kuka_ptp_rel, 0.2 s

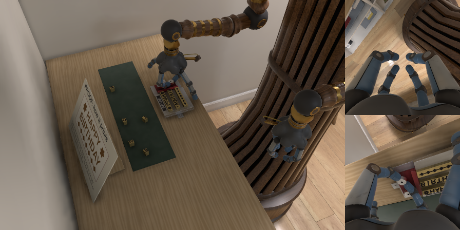R joints -18 -17 16 121 5 -105 -18, 407 -260 838, 0 0 -100, 93 36 0, 19, tips 0 -19 162, 140 0 161, 0 20 162, -140 0 161. L joints -5 -50 1 137 1 -87 94, 177 240 834, 0 0 -100, -1 -100 0, 34, tips 0 27 179, 27 0 179, 0 -27 178, -27 0 179. Torso joints 519. Base. Camera 826 638 1844, -27 -57 -78, -91 42 0

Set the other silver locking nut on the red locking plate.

R: GRIP(22.0)
R: SET_thumb({thumb_x 0.0, thumb_y -1.7, thumb_z 0.2})
R: SET_middle({middle_x 0.0, middle_y 2.7, middle_z -0.3})
R: SET_ring({ring_x 0.4, ring_y 1.0, ring_z -0.3})
L: GRIP(34.5)
